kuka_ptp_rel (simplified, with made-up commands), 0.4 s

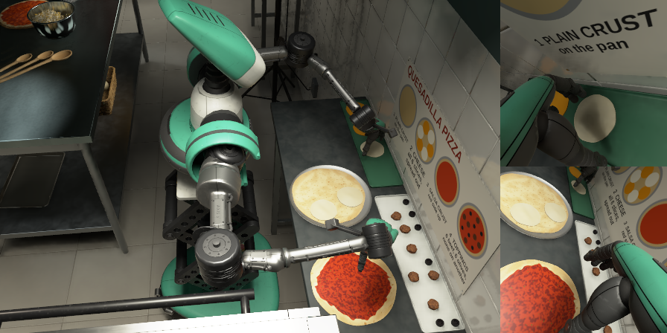R joints 76 100 -67 104 126 -72 -59, 380 -416 176, 2 2 -100, 51 86 2, 96, tips 15 -12 123, 21 106 124, 4 106 125, -13 107 122, -28 104 102. L joints 92 21 -101 87 53 -93 114, 556 81 48, 2 1 -100, -71 -71 -2, 87, tips 15 5 124, 24 -97 126, 6 -98 125, -10 -40 66, -21 -39 59. Torso joints 305. Base. Camera 33 -1015 1162, 6 68 -73, 100 -9 -1

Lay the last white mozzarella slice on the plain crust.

R: PTP_REL {A1 -0.02, A2 0.00, A3 -0.01, A4 0.08, A5 -0.04, A6 0.06, A7 0.05}
L: PTP_REL {A1 -1.65, A2 1.61, A3 0.36, A4 -1.61, A5 -1.85, A6 1.99, A7 -2.33}
